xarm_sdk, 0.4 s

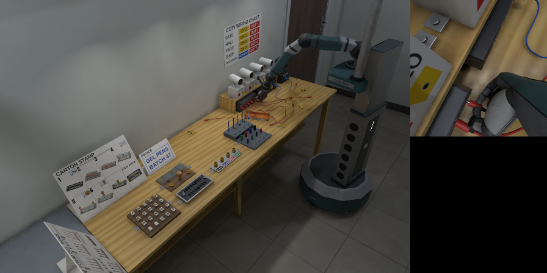R 586 383 24, 23 72 -65, 8 -68 -72, 1, tips 17 34 107, 19 54 108, 7 45 63. Base. Camera -896 1890 1243, 67 -45 -59, -60 -80 -6
arm.set_servo_cartesian([586.1, 382.7, 24.1, -132.1, -12.7, -6.7])
arm.set_gripper_position(5)
arm.move_thumb(17.0, 33.9, 106.5)
arm.move_index(18.7, 54.3, 108.2)
arm.move_middle(6.7, 44.6, 63.4)
base.move(0.0, 0.0, 0.0)

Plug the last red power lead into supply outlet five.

arm.set_servo_cartesian([594.9, 385.1, 26.9, -131.8, -12.8, -6.8])
arm.set_gripper_position(0)
arm.move_thumb(20.0, 49.9, 97.5)
arm.move_index(22.6, 36.7, 95.4)
arm.move_middle(6.6, 45.0, 62.8)
